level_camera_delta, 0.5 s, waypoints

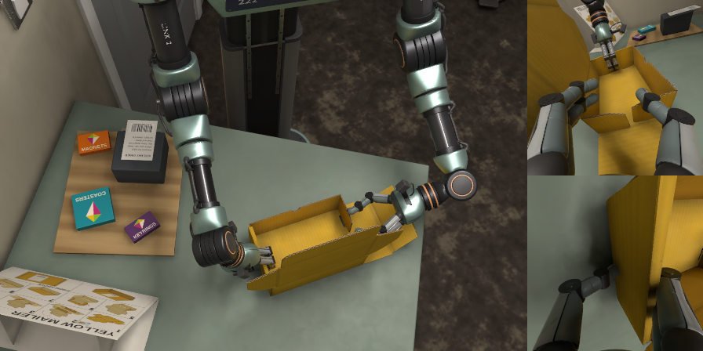R 1 1260 381, 37 92 11, 88 -39 27, 2, tips 0 -2 139, 12 17 145, -12 18 146. L 229 1169 457, -92 30 -26, -16 33 93, 53, tips 0 39 146, 12 -31 147, -12 -31 147. Base. Camera 1278, 1 90 44, 100 -1 0

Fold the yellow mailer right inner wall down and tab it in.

R499507504502500500498t500515491i500480492m500475490 L558503514452532464482t500490499i500507500m500508500 B500500500
